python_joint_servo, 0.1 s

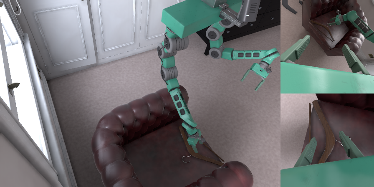R joints 14 -32 48 60 39 -62 151, 455 -274 125, 47 19 -86, 38 -93 0, 70. L joints 20 -20 31 110 120 -151 -163, 374 172 452, 17 -76 -62, -84 -44 30, 104. Torso joints 206. Base. Camera 739 -1055 1661, -47 37 -80, 57 82 4
right.servo_j([0.242, -0.553, 0.836, 1.040, 0.673, -1.073, 2.628])
right.gripper.move(0.070)
left.servo_j([0.347, -0.351, 0.535, 1.927, 2.097, -2.628, -2.851])
left.gripper.move(0.104)
torso.move(0.206)
base.move(0.000, 0.000, 0.000)

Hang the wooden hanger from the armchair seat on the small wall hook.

right.servo_j([0.233, -0.503, 0.804, 0.989, 0.662, -1.041, 2.617])
left.servo_j([0.347, -0.349, 0.535, 1.926, 2.097, -2.627, -2.851])
